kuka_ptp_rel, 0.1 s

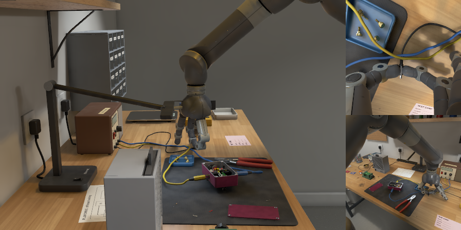R joints -48 50 -20 83 4 59 30, 585 359 887, 0 0 -100, 91 -42 0, 2, tips 0 -18 158, 30 101 174, 0 7 160, -30 110 169. Torso joints 778. Camera -304 1285 1289, 71 -66 -22, -68 -73 -2

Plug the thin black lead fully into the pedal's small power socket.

GRIP(0.0)
